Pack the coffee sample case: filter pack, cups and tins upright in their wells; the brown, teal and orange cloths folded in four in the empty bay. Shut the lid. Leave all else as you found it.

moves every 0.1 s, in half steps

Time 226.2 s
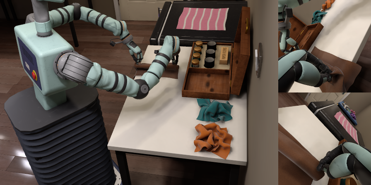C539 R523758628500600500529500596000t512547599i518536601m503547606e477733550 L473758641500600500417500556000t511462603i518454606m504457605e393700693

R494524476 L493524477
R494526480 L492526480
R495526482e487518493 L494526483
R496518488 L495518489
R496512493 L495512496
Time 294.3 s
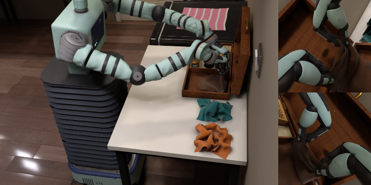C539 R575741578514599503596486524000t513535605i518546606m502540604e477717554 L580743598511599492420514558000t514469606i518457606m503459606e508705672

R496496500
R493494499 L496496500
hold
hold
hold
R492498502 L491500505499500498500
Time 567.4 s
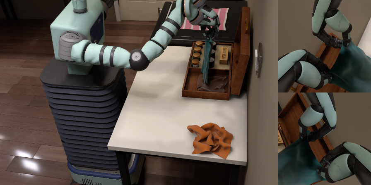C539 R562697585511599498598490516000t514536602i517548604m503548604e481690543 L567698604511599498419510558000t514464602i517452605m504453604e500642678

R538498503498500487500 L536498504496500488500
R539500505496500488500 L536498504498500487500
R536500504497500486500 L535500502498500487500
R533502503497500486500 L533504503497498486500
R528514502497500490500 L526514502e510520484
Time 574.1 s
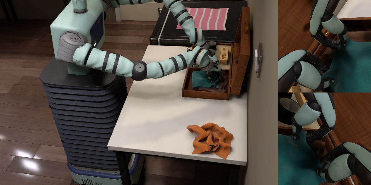C539 R567760588493600502596506528006t513532603i518550604m503551604e478712556 L567760608493600502412493548013t513473604i518448606m504448605e510675668

R497490499t499490502i500508501m500506501 L498490501t500506500i500495500m500495500
R497486499t500496500i500503500m500502500 L498486501t500502500i500498500m500498500
R496482500t500496500i500504500m500504500 L496482500t500503500i500497500m500496500
R496478500t500498500i500501500m500501500 L496478500m500498500
R496474500t500497500i500502500m500503500 L496474502t500502500i500498500m500498500
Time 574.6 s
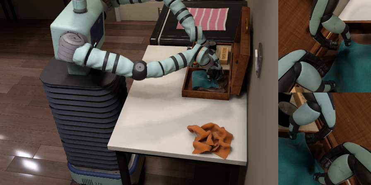C539 R568757588493600502596506528022t513522604i518557605m503557605e479711556 L567756608493600502412493548023t512478604i518443605m504442605e510673669

R496470500 L496472502t500502500
R496466500 L496468500
R495462498i500501500 L494462501
R493458499 L492458502
R492458502 L494458501
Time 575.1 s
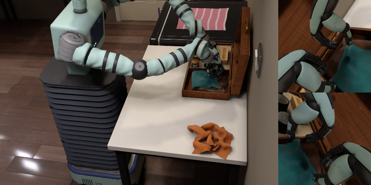C539 R567748588493600502596506528026t513520604i518559605m503559605e479709553 L567748608493600502412493548026t512480604i518442605m504441605e509668672

R492458502 L494458501
R492462502 L492460502
R494476501 L494476501
R496488500
L498496501
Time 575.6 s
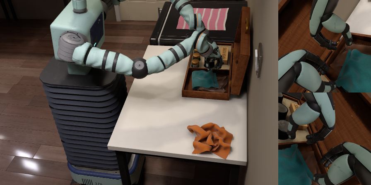C539 R566741588493600502596506528026t513520604i518559605m503559605e480706552 L566741608493600502412493548026t512480604i518442605m504441605e509663673

hold
R495496498t500499500 L494494501i500499500m500499500
R484488495 L485488501e496488497
R472480490i500501500m500501500 L475480499t500501500i500499500
R457472477 L461472493
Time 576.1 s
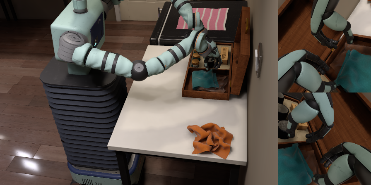C539 R564739587494600502596506528027t512520604i518559605m503559605e479708548 L564739608493600502412493548027t512480604i518441605m504441605e508660674

R444466466500502500500t500498500i500502500m500501500e476508440 L451468487500502500500t500502500i500499500m500499500
R440474450499510498500i500501500m500501500 L452474477499506498500
R446484438499516498500i500501500m500502500 L461484468498510496500i500498500m500498500
R449492432499518498500i500501500m500501500 L466492464498510496500
R449494432499518498500t500498500i500502500m500502500 L467494461498510496500t501502500i500498500m500498500
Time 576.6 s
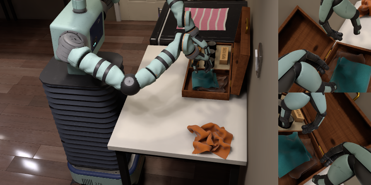C539 R549734573497600501598503518031t512518604i518561605m503561605e469712530 L552733601496600501415496553031t512482604i518439605m503439605e505652672

R448494430499518498500m500501500 L466494459498510496500
R448492430499518498500m500501500 L464492460500510496500i500499500
R450492433499518498500m500501500 L465492462500508496500t500501500i500499500m500499500e490492467
R453494439497516499500t500499500i500501500 L467494465499508498500t500501500
R465494453497512499500 L476494474499506498500
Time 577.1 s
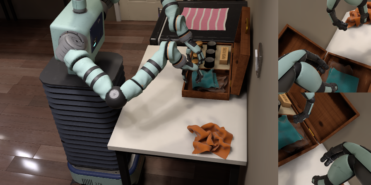C539 R536732554500600500600500502034t512516604i518563605m503563605e455714514 L544732590499600501420499560034t513484604i518437605m503437605e502650664

R478496471500508500500 L484496486499504498500
R489496488 L491498496
hold
hold
hold
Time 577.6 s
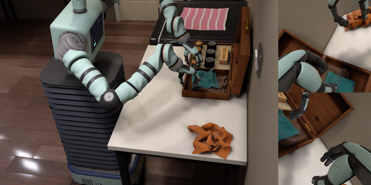C539 R533732550500600501600500498035t512516604i518563605m503563605e452714511 L542732588500600500421500562035t513484604i518437605m503437605e502650662

hold
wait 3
B500497500
B499488500
B499476501
B498463502
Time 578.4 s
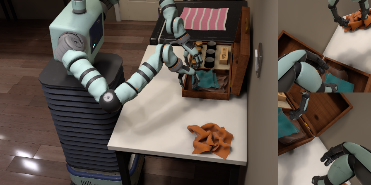C539 R532732547500600500600500498035t512516604i518563605m503563605e450713506 L541732585500600500421500561035t513484604i518437605m503437605e500650657

B497453501
B497445501
B497440502
B497439502
B497440502
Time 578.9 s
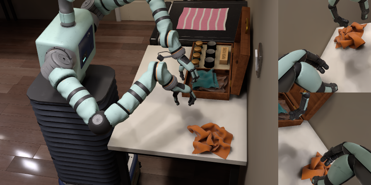C539 R524732516500600501600500499035t512516604i518563605m503563605e443713477 L532732554500600501421500561035t513484604i518437605m503437605e492650629

B497444502
B498451501
B498460501
B498471501
B499484500
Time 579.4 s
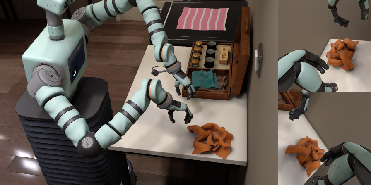C539 R517733492500600501600500499035t512516604i518563605m503563605e437713454 L526732530500600501420499561035t513484604i518437605m503437605e485650606

hold
hold
hold
hold
hold
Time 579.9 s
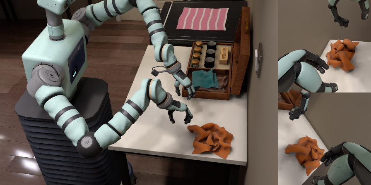C539 R517732493500600500600500499035t512516604i518563605m503563605e436713452 L526732531500600500420500560035t513484604i518437605m503437605e485650604

hold
hold
hold
R505508502499498498500 L499510498499494498500
R512524496500494496500t501501500i500499500 L500524487498488496500
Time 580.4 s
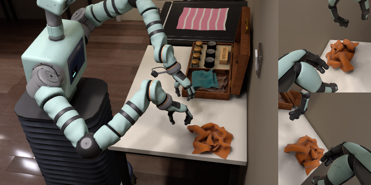C539 R517732492500600500600500500035t512516604i518563605m503563605e436714452 L525733530500600500420500560035t513484604i518437605m503437605e484650603

R520542492500492496500m500499500 L501542475497482495500
R529556487499490494500t501500500 L501556468496478493500
R532562488500488491500t500504500i500497500m500498500 L502562465495474491500m500501500
R530560489500488491500t500501500i500499500m500499500 L502560470495474491500
R523544493501490493500t500504500i500497500m500499500 L500544478496480493500
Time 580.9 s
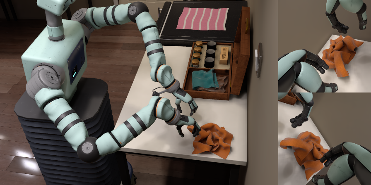C539 R526749488506600501599494510031t513518604i518561605m503562605e434722456 L527749521506600498409506541034t513484604i518437605m503438605e483662589

R514526497499494494500t500499500i500501500 L499528485495488496500e503546483
R505512502i500501500 L499512494498494496500e506534499
R501502502
L497498504
hold
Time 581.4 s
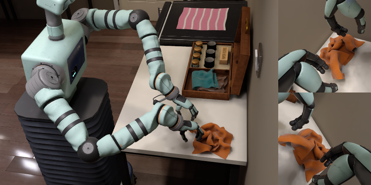C539 R528753488509600501599491513031t513517604i518562605m503561605e434724457 L527753518508600497407509535034t513484604i518437605m503438605e484668586

hold
hold
R501506502501502502500 L501506497499498503500
R503518501499506503500m500501500 L504518494m500499500e504536495
R506530499499508503500 L506528490502496504500e505554497
R509538500500508504500 L507534487502494504500e503564492
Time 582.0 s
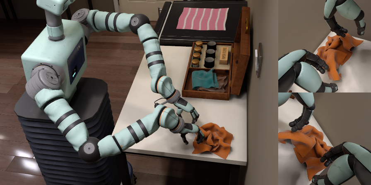C539 R529758487507600501599493509032t513517604i518562605m503562605e435725459 L528757516506600498406506533035t513484604i518437605m503437605e484674586

R504532500499506503500 L503530492499496503500
R499520503 L499522498
R496516502 L498516501
R496516502 L496514502
R499516503 L497516504
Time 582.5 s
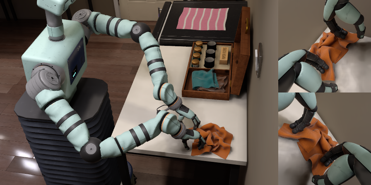C539 R530765487506600500600494506032t513517604i518562605m503562605e435728461 L528764515505600498405505532035t513484604i518437605m503437605e484682584

R499514503 L499516503
R499510503 L499512503
R498506501 L497506504
hold
hold
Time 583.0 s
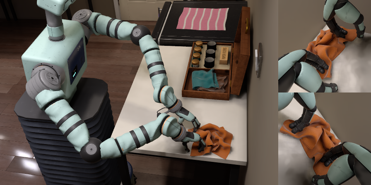C539 R530768487506600500600494506032t513517604i518562605m503562605e434729462 L528768515505600498405505532035t513484604i518437605m503437605e484685584

Rt500499500
hold
R499498503t500501500i500498500m500498500 Lt500498500i500502500m500502500
Rt500504500i500497500 L501498502t500496500i500503500m500501500
R501498502t500509499i500494499m500497499 Lt500498500m500502500
R504498503t501514497i499491498m500496499 L501498502499500498500t500498500
R504498503499500498500m500496499 L503498501t500493499i500505499m500503500
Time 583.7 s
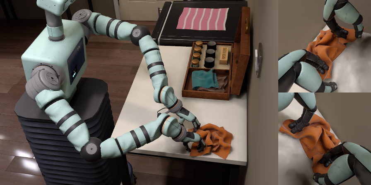C539 R530768487505600500600495506024t513522604i518557605m503559605e435729462 L529768515505600498405506532030t513482604i518439605m503439605e484686584

Rt501511497i500493498m500495499 L503498501499500498500t500496500i500504500m500504500
R501496502501500497500t500508498i500494499m500495499 Li500503500m500501500
R502496504t500506499 L501496502501500497500i500501500m500501500
R502496504499500498500t500501500i500498500 L503496501t500497500i500505500m500504500
R501496502t499490504i500505503m500501502 L503498501499500498500t500496500
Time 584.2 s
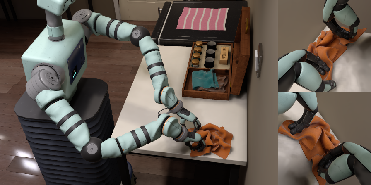C539 R532769487507600500600493506001t514536601i517547603m503553603e435729462 L530768514507600498405507532021t513477604i518445605m504443605e483686583

R501496502501500497500t499493504i500502503m500498502 L501498502i500504500m500504500
R501496502i500501502 L501496502499500498500t500496500i500504500m500504500
R501498502499502498500t500500501i500498500m500499500 L501496502t500496500i500505500m500504500
R501498502499502498500t500508498i500493498m500497499 L501498502499500498500t500496500m500504500
R503498501499500498500t501514495i500489496m500495498 L503498501t500496500i500505500m500505500
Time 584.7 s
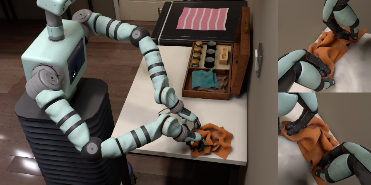C539 R532768487509600500599491506006t513531604i517548605m503551605e435730463 L531768514509600497406509531009t513472605i518451605m504449605e483687583

R504498503t501514495i500490496 L503496501499500498500t500496500i500505500
R502496504501500497500t501510496m500496498 L501496502t499495500i500505500m500505500
L499496503499500498500t500495500i500506499m500505500
Rt500494503i500502502m500501502 Lt500494500i500507499m500505500
Rt500497503i500499501m500499502 Lt500493499m500505500
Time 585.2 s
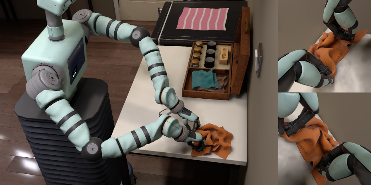C539 R533768487510599501599490506000t512538602i518545605m503546603e435730463 L532768514510599497406510531000t512469606i518456606m504455606e483687583

Ri500497501m500498502 Lt500495499i500503499m500506499
Rt501503501i500495500m500496501 Lt500493498i499505499m500502499
Rt501504500i499494498m500495500 Lt501486496i499509497m500504498
Rt501505500i499494498m500494500 Lt502479493i498513495m501506497
Ri499498499m500497499 L499496503t502477491i498515494m501507496
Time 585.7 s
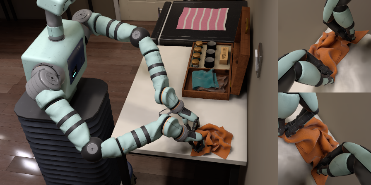C539 R533768487510599501599490506000t512536605i518543606m503542606e435730463 L532768514510599497406510531000t513468606i519457606m503457606e483687583

Rt501509497i499494498m501497498
Rt502517494i498488495m501494497 Lm500507496
Rt503520492i498485494m501493497
Li501515494
hold
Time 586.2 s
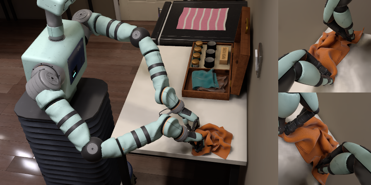C539 R533768487510599501599490506000t511539605i518542606m504541606e435730463 L532768514510599497406510531000t510468606i515457605m504458605e483687583

Rm500493496
hold
R499494503t502517493i496489495m500494497 L497498504
R499490503t502508497i497497499m500499499 L497500504
R496484502t501500499i498500499m500502499
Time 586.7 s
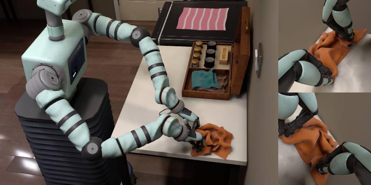C539 R533768487510599501599490506000t512540604i520540605m503540605e435730463 L532768514510599497406510531000t512468606i518458606m503458605e483687583

R496480502t501491500i498508501m500509500 L496500502
R496480502t502496500i500502500m500502500
R496478502t502493500i500508500m500506500
R496478502t502497500i500505500m501501500 L497498504
R496478505t501492500i500509500m501507500 L497494504
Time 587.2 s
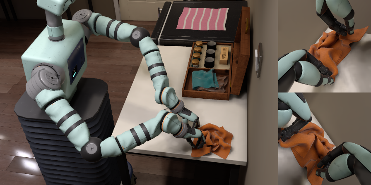C539 R533762487510599501599490506003t513531604i518546605m503547605e435728461 L532768514510599497406510531000t512468606i518458606m503458605e483687583

R496480505t500497500i500504500m500503500 L498490501
R496484502t500493500i500508500m500507500 L498486501
R496488502t500497500i500504500m500503500 L497484504
R495492503t500492500i500508500m500508500 L497484504
R495494503t500497500i500503500m500503500 L497486504
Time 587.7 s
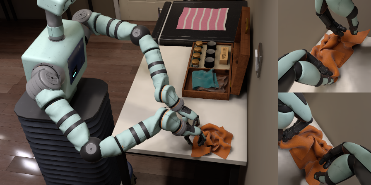C539 R532760487510599501599490506020t512523604i518556605m503556605e435727460 L532765514510599497406510531000t512468606i518458606m503458605e484685583

Rt500492500i500507500m500507500 L499488503
R496496502i500506500m500505500 L499490503
Rm500505500
R497496504
L497496504
hold
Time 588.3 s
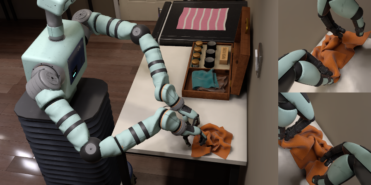C539 R531760488510599501599490506033t512517604i518562605m503563605e435727460 L532764514510599497406510531000t512468606i518458606m503458605e484684584

hold
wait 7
R497498499498496501500
R495498498499490503500t500498500i500501500m500501500
R493498495500482504500
R492498493498478505500i500502500m500502500
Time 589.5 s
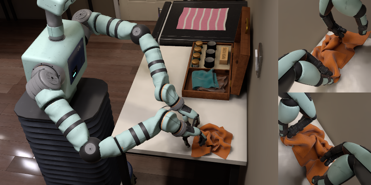C539 R531760487508600501599492514035t512516604i518563605m503563605e435726459 L532764514510599497406510531000t512468606i518458606m503458605e484684584

R491498491498476505500
R489498492498474505500t501498500i500502500m500502500
R489498492496474506500m500501500
R491500491497474508500m500501500
R492502493498478505500t500499500
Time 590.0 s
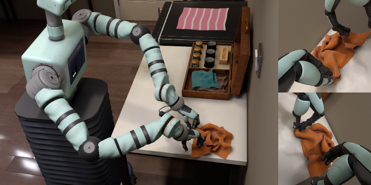C539 R528761484502600500593498537039t513514604i518565605m503565605e435722457 L532764514510599497406510531000t512468606i518458606m503458605e484684584

R493506495499484503500
R495510498499490503500
R496512502
R498514501
R498514501
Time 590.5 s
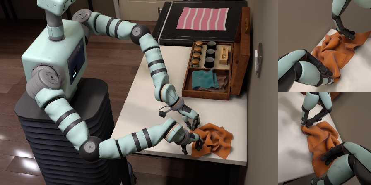C539 R528765483500600500589500545039t513513604i518565605m503566605e436723457 L532764514510599497406510531000t512468606i518458606m503458605e484684584

R496514502
R497512504
R499506503
R499502503
R499500503
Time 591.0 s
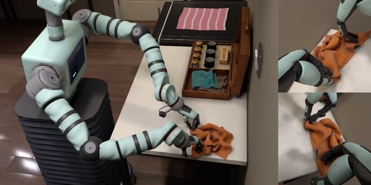C539 R528768483500600500589500545039t513513604i518565605m503566605e435725458 L532764514510599497406510531000t512468606i518458606m503458605e484684584

hold
Ri499501500
hold
Rm500501500
R496500502504500491500i500501500
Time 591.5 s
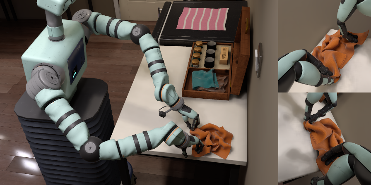C539 R528768483501600500589499545040t513513604i517566605m503566605e436725458 L532764514510599497406510531000t512468606i518458606m503458605e484684584

R496502500508500485500i501500500m501500500
R496502500508500485500m500499500
R496502502507500487500t500503500i500497500m500498500
R500498504i500498500m500499500
R503498505501500497500t500508499i499495499m500498500
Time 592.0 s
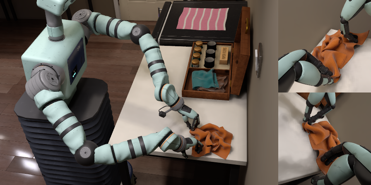C539 R528769483512599506589487544036t513515604i518564605m504564605e431728458 L532764514510599497406510531000t512468606i518458606m503458605e484684584

R503496505t500504500i500496500m500496500
R503496505i500498500m500499500
R503496505t500506499i500495500m500497500
R502496504t500503500i500497500m500496500
R502496504t500503500i500496500
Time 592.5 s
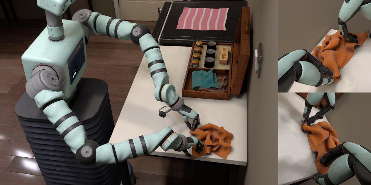C539 R529769483512599506589486544025t513521604i518558605m504560605e432728458 L532764514510599497406510531000t512468606i518458606m503458605e484684584

R503496505t500497500i500496500m500496500
R503496505499500503500t500497500i500496500m500496500
R505496504i500496500m500496500
R505496504i500496500m500496500
R503496505i500496500m500496500
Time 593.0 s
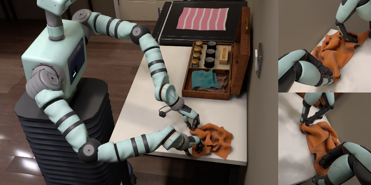C539 R530769484511599506589488545023t512518604i518552605m504554605e433728459 L532764514510599497406510531000t512468606i518458606m503458605e484684584

R503496505i500496500m500496500
R503496505i500496500m500496500
R503496505i500495500m500496500
Ri500495500m500496500
R500498504i500495500m500496500
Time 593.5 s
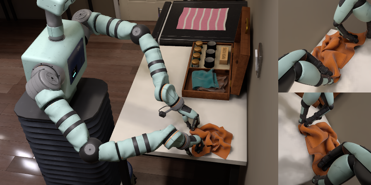C539 R531768484511599506589488544017t512517604i518546605m504548605e434727460 L532764514510599497406510531000t512468606i518458606m503458605e484684584

Ri500495500m500496500
R499498503i500495499m500496500
Ri500494498m500495500
Rm500495500
Rm500495500
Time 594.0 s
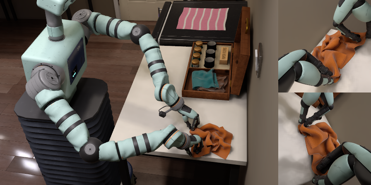C539 R531768485511599506589488544010t512517604i518538604m504541605e435727460 L532764514510599497406510531000t512468606i518458606m503458605e484684584

Rt501505500i500502501m499500500
Rt502511499i499498500m500499499
Rt502518496i499493497m500497498
R499498503498500501500t503521495i499489495m501494498
R501498506496500506500t503520495
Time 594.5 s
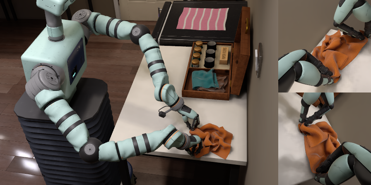C539 R531769484510599505589489545000t510523604i516532601m504536603e435727460 L532764514510599497406510531000t512468606i518458606m503458605e484684584

R504496507496500509500m500496499
R503494505496502509500
R501492506495502507500t504518495i500496498m500497499
R499492507497500504500
R498492505
